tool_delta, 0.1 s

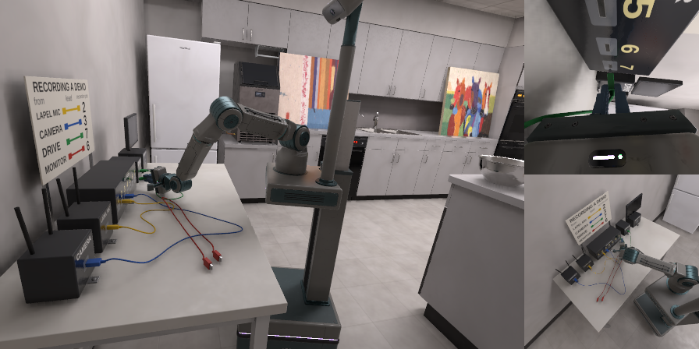R -487 410 1147, -84 14 53, -19 -98 -5, 10. Base. Camera 470, 2 29 96, 100 -8 0

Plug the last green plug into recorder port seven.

R501500502500500500490 B500500500
